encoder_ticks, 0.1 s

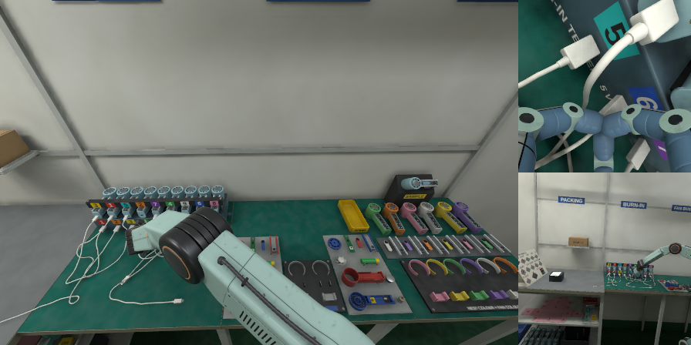R joints -28 61 62 112 -40 -19, 697 238 30, 62 -29 -73, -1 -93 37, 0, tips 0 -10 133, 5 2 131, -8 4 133. Torso joints 266. Base. Camera 50 170 731, 71 -38 -59, -47 -88 0
1726,2747,2756,3326,1588,1835,0,0,-10,133,5,2,131,-8,4,133,266,0,0,2048

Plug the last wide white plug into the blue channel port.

1727,2748,2757,3325,1588,1836,0,0,3,124,-7,-4,121,6,-4,120,266,0,0,2048
